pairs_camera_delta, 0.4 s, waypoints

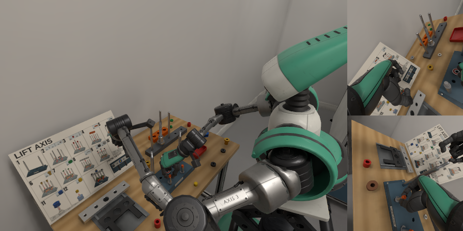R -18 260 842, -1 81 58, -99 5 -9, 1, tips 16 34 124, 17 56 126, 6 45 63, -10 43 56, -22 42 51. L -188 142 798, -1 85 52, 30 50 -81, 27, tips 16 -18 106, 16 -76 107, 6 -44 74, -10 -41 66, -21 -39 60. Base. Camera 1498, 1 -86 -51

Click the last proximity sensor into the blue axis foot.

R: position x=+0 y=+5 z=+3 grip=-1 thumb thumb_x=+3 thumb_y=+26 thumb_z=-11 index index_x=+4 index_y=-25 index_z=-11 middle middle_x=+0 middle_y=-1 middle_z=+1 ring ring_x=+0 ring_y=+0 ring_z=+0 little little_x=+1 little_y=-1 little_z=+1 | L: position x=+1 y=+0 z=+0 rotation rx=-0.2 ry=-0.3 rz=-0.4 grip=+1 thumb thumb_x=+0 thumb_y=+1 thumb_z=+1 index index_x=+0 index_y=+0 index_z=+0 middle middle_x=+0 middle_y=+0 middle_z=+0 ring ring_x=+0 ring_y=+0 ring_z=-1 little little_x=+0 little_y=+0 little_z=+0 | base forward=+0 left=+0 turn_left=+0.0
